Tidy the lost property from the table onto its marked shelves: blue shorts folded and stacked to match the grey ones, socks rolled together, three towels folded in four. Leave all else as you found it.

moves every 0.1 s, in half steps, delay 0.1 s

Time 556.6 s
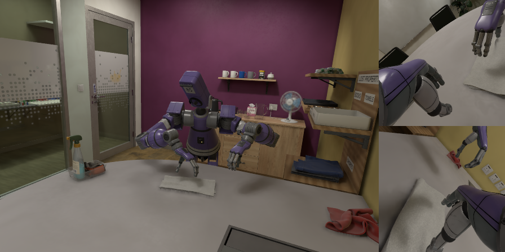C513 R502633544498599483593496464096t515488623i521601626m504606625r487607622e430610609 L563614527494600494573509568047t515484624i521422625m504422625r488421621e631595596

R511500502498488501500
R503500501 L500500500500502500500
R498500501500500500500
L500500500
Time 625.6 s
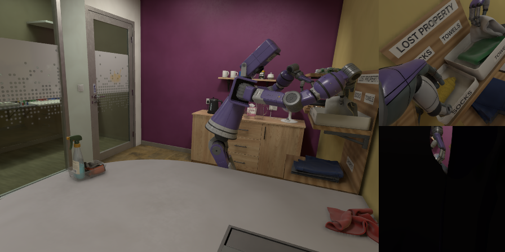C513 R715530572523596518539474588005t515542622i516564626m503561625r487557622e642532559 L719526670513598487430518569047t515484624i521422625m504422625r488422621e679534746

R498470501500508494500
R499470503500508494500
R498474507498508494500
R504480518498506494500
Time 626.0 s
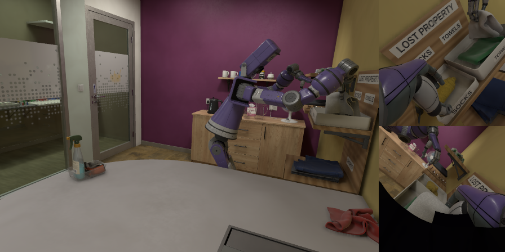C513 R715524572528595516543473586005t515542622i516564626m503561625r487557623e641531558 L719526670513598487430518569047t515484624i521422625m504422625r488422621e679534746

R511488530499504496500
R514492540
R515492541499502498500
R514492540499504496500
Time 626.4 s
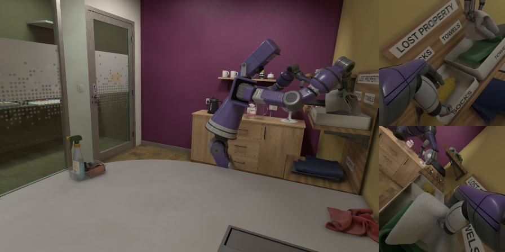C513 R717521579530594514544473585005t515542622i516564626m503561625r487557623e642531559 L719526670513598487430518569047t515484624i521422625m504422625r488422621e679534746

R513492536501504496500
R508496523
Rm502488495
hold
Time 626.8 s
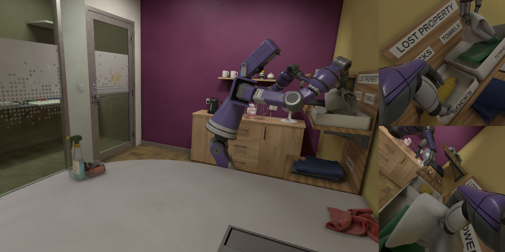C513 R720520585533594513546472585005t515542622i516564626m503561625r487557623e644532561 L719526670513598487430518569047t515484624i521422625m504422625r488422621e679534746

R500500500
hold
hold
hold
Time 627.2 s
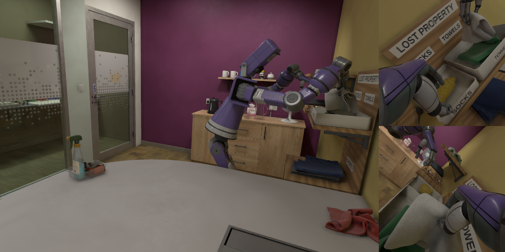C513 R720520585533594513545472585005t515542622i516563626m504561626r487557623e644532561 L719526670513598487430518569047t515484624i521422625m504422625r488422621e679534746

hold
hold
hold
hold
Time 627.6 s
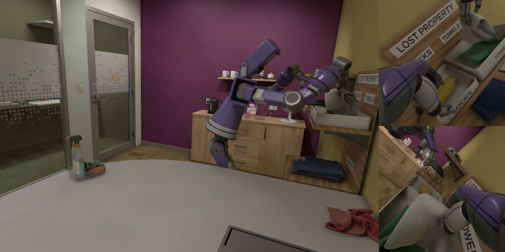C513 R720520585533594513545472585005t515542622i516563626m504561626r487557623e644532561 L719526670513598487430518569047t515484624i521422625m504422625r488422621e679534746

hold
hold
hold
hold
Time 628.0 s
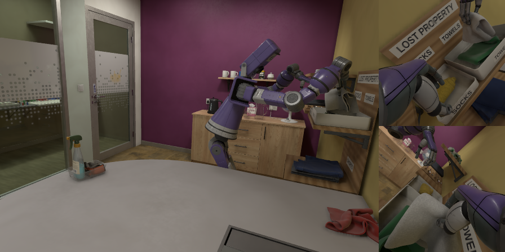C513 R720520585533594513545472585005t515542622i516563626m504561626r487557623e644532561 L719526670513598487430518569047t515484624i521422625m504422625r488422621e679534746

hold
hold
hold
hold
R493498487501502497500
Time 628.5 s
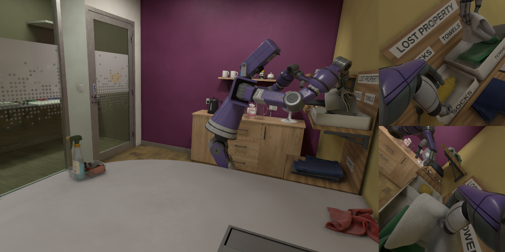C513 R720520585533594513545472585005t515542622i516563626m504561626r487557623e644532561 L719526670513598487430518569047t515484624i521422625m504422625r488422621e679534746

R488496477503506497500
R485496469505508496500
R486496471505506496500
R486498473505506496500
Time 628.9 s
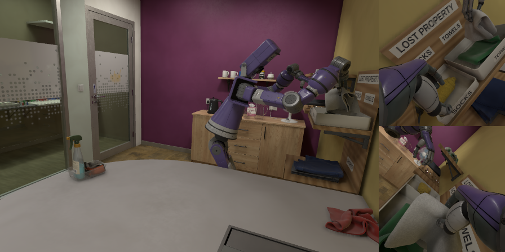C513 R717519580535592514548469582005t515542622i516563626m504561626r487557623e642533559 L718526670513598487430518569047t515484624i521422625m504422625r488422621e679534746

R485494476504508494500e476506479
R486484479504508494500
R486472486504508494500
R488464491506508494500
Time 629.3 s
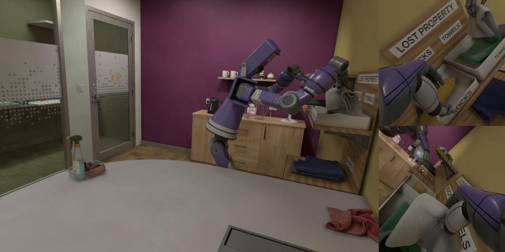C513 R714517575540591515551464578005t515542622i516563626m504561626r487557623e637535555 L719526670513598487430518569047t515484624i521422625m504422625r488422621e679534746

R491466493506510494500
R491466493506510492500t505531483
R488468491504508492500
R494478494503506497500
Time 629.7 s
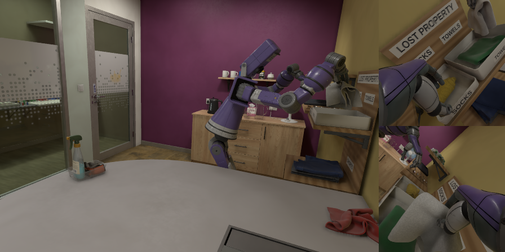C513 R712509573546588516554459573005t515542622i516564626m504562626r487557623e635533553 L719526670513598487430518569047t515484624i521422625m504422625r488422621e679534746

Ri504474489
hold
hold
hold
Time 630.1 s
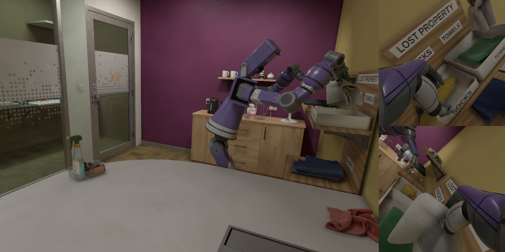C513 R712507573546587516555458572005t514542622i515563626m504562626r487558623e635532553 L719526670513598487430518569047t515484624i521422625m504422625r488422621e679534746

R498500501
R502500506
R514502523500494500500
R525504540503490501500
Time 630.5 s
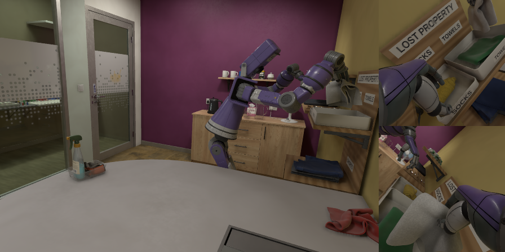C513 R712507574546587516555458572005t515542622i516563626m504562626r487558623e635533553 L718526670513598487430518569047t515484624i521422625m504422625r488422621e679534746

R530506549503488501500
R531506551501488502500
R528506549501488502500
R528504549503490503500
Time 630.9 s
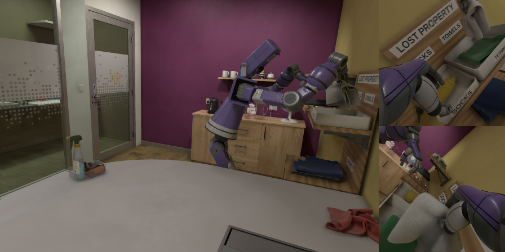C513 R719509584543588521548458577005t515542622i516564626m504562626r487558623e641532558 L719526670513598487430518569047t515484624i521422625m504422625r488422621e679534746

R528506549503490503500
R529508551503488501500
R528514549501490502500
R527520552501490504500
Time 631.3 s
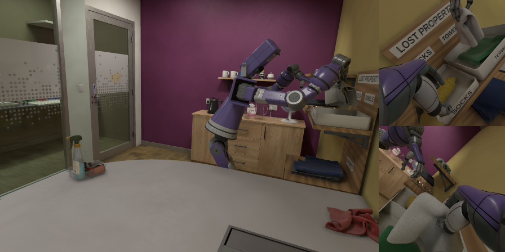C513 R725510595539588526542458580005t516542622i516564626m504562626r487557623e648531564 L719526670513598487430518569047t515484624i521422625m504422625r488422621e679534746

R525522553503490503500
R525522553503490503500
R524524551501492504500
R523524547501492504500
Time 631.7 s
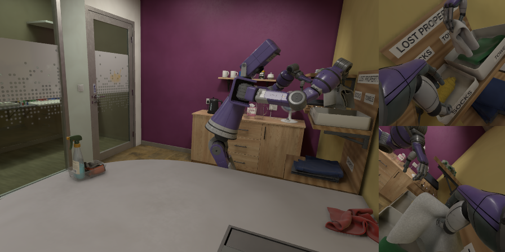C513 R730515607534589530538458582005t516542622i516564626m504561626r487557623e653531571 L719526670513598487430518569047t515484624i521422625m504422625r488422621e679534746

R514528529
R507532513502498499500
R501536502
R501534502501498502500
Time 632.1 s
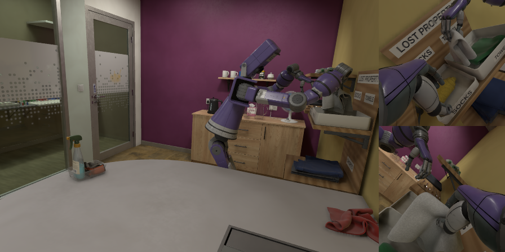C513 R733522612532589532536457583005t516542622i516564626m504561626r487557623e655534575 L719526670513598487430518569047t515484624i521422625m504422625r488422621e679534746

R501534504t504531483
R501534502501500502500
R495526487m500487494
R490520472501500502500
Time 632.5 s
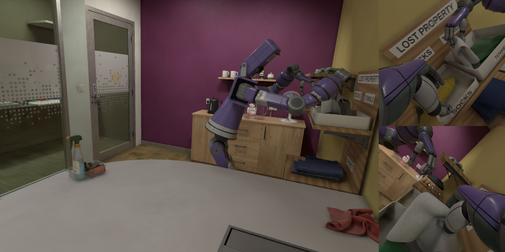C513 R733529612531590532536458583005t516543622i516564626m504561626r487557623e654539574 L719526670513598487430518569047t515484624i521422625m504422625r488422621e679534746

R486516467
R486516467501498502500
R486516467
R487516469501500502500
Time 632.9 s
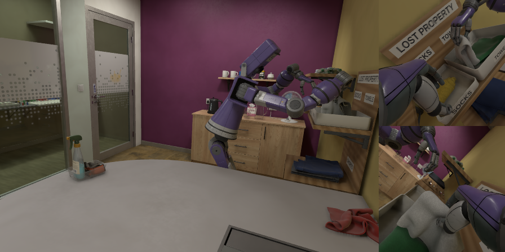C513 R730532605530590532535458583005t516543622i515564626m503561626r487557623e652542571 L719526670513598487430518569047t515484624i521422625m504422625r488422621e679534746

R487518469e482506479
R487518469498500501500
R487518469
R487518469497500503500
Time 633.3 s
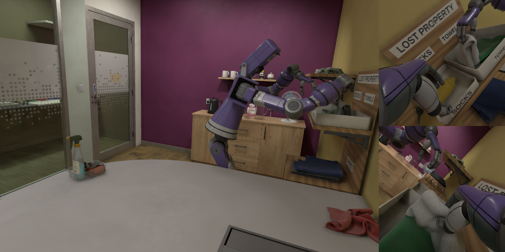C513 R727536599529590532536459584005t516543622i515564626m503561626r487557623e648543567 L718526670513598487430518569047t515484624i521422625m504422625r488422621e679534746

R488518466
R489518468496500501500
R489520474496500501500t504531482
R490520478494500502500
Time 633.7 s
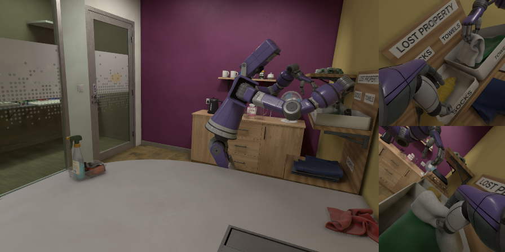C513 R724540592528591530536461585005t516542622i515564626m503561626r487557623e645544564 L719526670513598487430518569047t515484624i521422625m504422625r488422621e679534746

R491522480492500503500
R493520481492500503500r500498499
R496514489
hold
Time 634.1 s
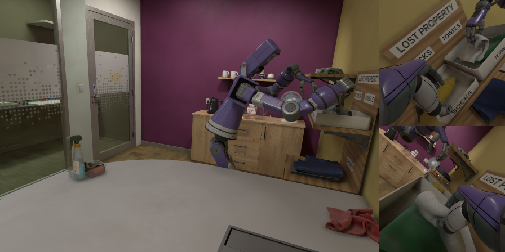C513 R722545588526593526537466586005t516542622i515564626m503561626r487557622e643545563 L719526670513598487430518569047t515484624i521422625m504422625r488422621e679534746

R500500500
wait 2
R499502496
R497506492498500501500
R495508491
